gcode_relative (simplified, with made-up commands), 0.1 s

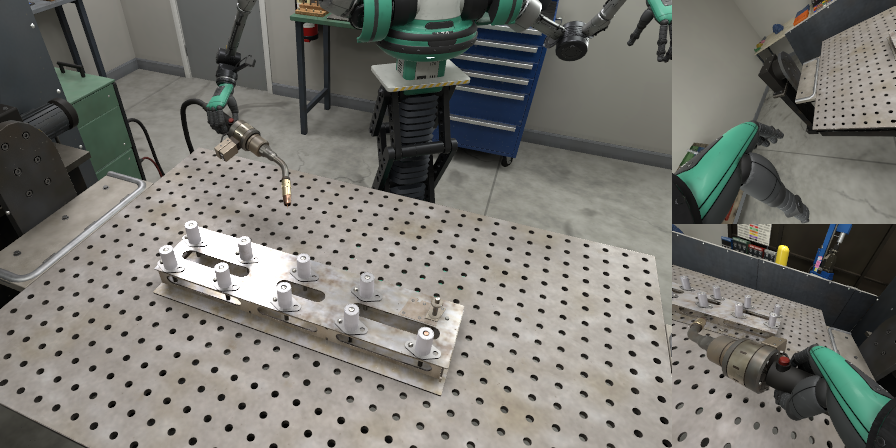R 59 -637 199, 31 23 -92, 71 -70 6, 8, tips 17 40 122, 19 72 125, 3 54 123, -12 63 121, -28 68 109. L 368 466 459, 0 0 -100, -100 0 0, 96, tips 15 12 123, 21 -106 124, 4 -106 125, -13 -107 122, -28 -104 102. Base. Camera 1398 -648 916, -74 19 -64, 24 97 0

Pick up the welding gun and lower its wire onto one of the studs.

T1 G91 G1 X0.3 Y0.3 Z-0.2 A0.0 B0.0 C0.0 S0.0
T1 M100 (thumb) 1.7 0.9 -0.5
T1 M100 (ring) 0.0 -1.2 -0.5
T1 M100 (little) 0.5 -1.6 0.0
